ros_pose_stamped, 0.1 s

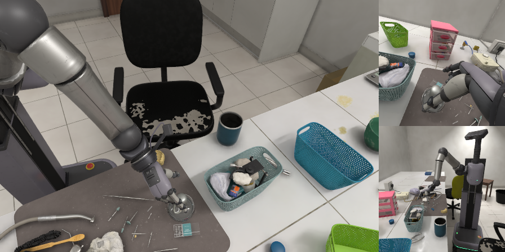R 440 -459 121, 59 -3 -81, -7 -100 -1, 62, tips 12 -11 103, 13 89 104, 5 37 62, -8 34 55. Camera 356 -743 703, 21 63 -74, 96 -27 4
pose: {position: {x: 0.4399, y: -0.4585, z: 0.1212}, orientation: {x: 0.950, y: -0.033, z: 0.309, w: 0.004}}
gripper: {position: 0.0616}
thumb: {thumb_x: 0.0120, thumb_y: -0.0113, thumb_z: 0.1029}
index: {index_x: 0.0131, index_y: 0.0891, index_z: 0.1038}
middle: {middle_x: 0.0053, middle_y: 0.0367, middle_z: 0.0624}
ring: {ring_x: -0.0085, ring_y: 0.0341, ring_z: 0.0550}

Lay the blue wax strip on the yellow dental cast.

pose: {position: {x: 0.4383, y: -0.4557, z: 0.1231}, orientation: {x: 0.953, y: -0.015, z: 0.302, w: 0.005}}
gripper: {position: 0.0417}
thumb: {thumb_x: 0.0130, thumb_y: 0.0017, thumb_z: 0.0989}
index: {index_x: 0.0131, index_y: 0.0781, index_z: 0.1008}
middle: {middle_x: 0.0053, middle_y: 0.0367, middle_z: 0.0625}
ring: {ring_x: -0.0085, ring_y: 0.0341, ring_z: 0.0551}
